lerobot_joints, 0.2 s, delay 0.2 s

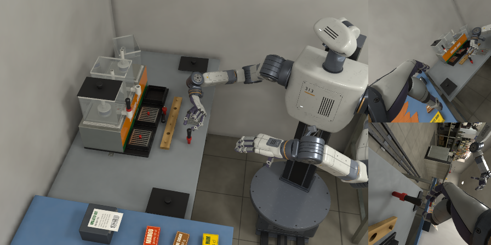R joints -40 24 59 112 -72 75 40, 306 -497 124, 85 -13 -50, 16 99 0, 34, tips 15 22 124, 24 71 125, 7 71 125, -10 41 66, -22 39 60. L joints 84 7 -42 69 97 -82 -30, 573 -88 458, 0 -36 -93, 0 93 -36, 96, tips 15 12 123, 21 -106 124, 4 -106 125, -13 -107 122, -28 -104 102. Torso joints 620. Base. Camera 1433 153 1527, -59 -35 -73, -52 85 1
{"right_j1.pos": -40.5, "right_j2.pos": 24.4, "right_j3.pos": 58.9, "right_j4.pos": 112.4, "right_j5.pos": -71.6, "right_j6.pos": 74.7, "right_j7.pos": 39.9, "right_grip.pos": 36, "right_thumb_x.pos": 14.8, "right_thumb_y.pos": 21.8, "right_thumb_z.pos": 123.9, "right_index_x.pos": 23.8, "right_index_y.pos": 71.2, "right_index_z.pos": 125.5, "right_middle_x.pos": 6.5, "right_middle_y.pos": 71.4, "right_middle_z.pos": 125.3, "right_ring_x.pos": -10.0, "right_ring_y.pos": 40.6, "right_ring_z.pos": 66.2, "right_little_x.pos": -21.8, "right_little_y.pos": 39.2, "right_little_z.pos": 60.0, "left_j1.pos": 84.4, "left_j2.pos": 7.4, "left_j3.pos": -42.0, "left_j4.pos": 68.8, "left_j5.pos": 96.7, "left_j6.pos": -81.7, "left_j7.pos": -30.5, "left_grip.pos": 100, "left_thumb_x.pos": 15.0, "left_thumb_y.pos": 12.0, "left_thumb_z.pos": 123.1, "left_index_x.pos": 21.1, "left_index_y.pos": -105.6, "left_index_z.pos": 124.2, "left_middle_x.pos": 4.0, "left_middle_y.pos": -106.2, "left_middle_z.pos": 125.3, "left_ring_x.pos": -12.6, "left_ring_y.pos": -106.9, "left_ring_z.pos": 121.5, "left_little_x.pos": -28.1, "left_little_y.pos": -104.4, "left_little_z.pos": 102.2, "t1.pos": 620.4, "forward.pos": 0.0, "left.pos": 0.0, "turn_left.pos": 0.0}

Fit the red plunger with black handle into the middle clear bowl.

{"right_j1.pos": -39.8, "right_j2.pos": 23.8, "right_j3.pos": 57.5, "right_j4.pos": 111.1, "right_j5.pos": -72.0, "right_j6.pos": 74.6, "right_j7.pos": 37.8, "right_grip.pos": 36, "right_thumb_x.pos": 15.0, "right_thumb_y.pos": 21.6, "right_thumb_z.pos": 123.9, "right_index_x.pos": 24.5, "right_index_y.pos": 72.0, "right_index_z.pos": 125.3, "right_middle_x.pos": 6.4, "right_middle_y.pos": 71.5, "right_middle_z.pos": 125.1, "right_ring_x.pos": -10.0, "right_ring_y.pos": 40.6, "right_ring_z.pos": 65.9, "right_little_x.pos": -21.5, "right_little_y.pos": 39.2, "right_little_z.pos": 60.0, "left_j1.pos": 84.4, "left_j2.pos": 7.4, "left_j3.pos": -42.0, "left_j4.pos": 68.7, "left_j5.pos": 96.7, "left_j6.pos": -81.7, "left_j7.pos": -30.5, "left_grip.pos": 100, "left_thumb_x.pos": 15.0, "left_thumb_y.pos": 12.0, "left_thumb_z.pos": 123.1, "left_index_x.pos": 21.1, "left_index_y.pos": -105.6, "left_index_z.pos": 124.2, "left_middle_x.pos": 4.0, "left_middle_y.pos": -106.2, "left_middle_z.pos": 125.3, "left_ring_x.pos": -12.6, "left_ring_y.pos": -106.9, "left_ring_z.pos": 121.5, "left_little_x.pos": -28.1, "left_little_y.pos": -104.4, "left_little_z.pos": 102.2, "t1.pos": 620.4, "forward.pos": 0.1, "left.pos": 0.0, "turn_left.pos": 0.0}
